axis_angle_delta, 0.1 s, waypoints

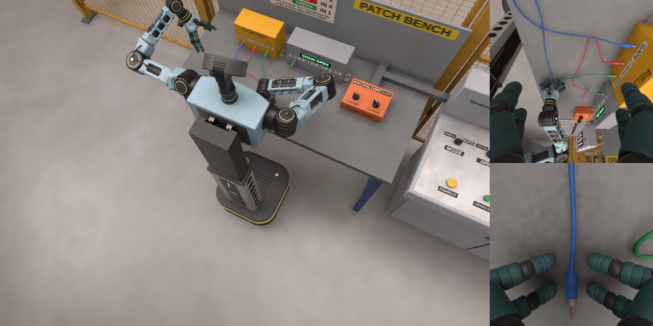R 277 -20 894, 0 0 -100, 99 10 0, 30, tips 19 -23 109, 19 23 109, -19 24 110, -19 -24 109. L 365 333 1203, 2 -52 -85, 100 4 0, 112, tips 19 66 131, 19 -66 131, -19 -66 131, -19 66 131. Base. Camera -501 -526 2659, 24 25 -94, 46 -88 -12

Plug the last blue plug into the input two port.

right position: 0.0 0.0 -0.1; rotation: 0.00 0.22 0.98 0.7; gripper: 2.9; thumb: 0.0 -0.1 0.0; index: 0.0 0.0 0.0; middle: 0.0 -0.1 0.0; ring: 0.0 0.1 0.0
left position: 0.0 0.0 0.0; thumb: 0.0 0.0 0.0; index: 0.0 0.0 0.0; middle: 0.0 0.0 0.0; ring: 0.0 0.0 0.0
base: 0.0 0.0 0.0
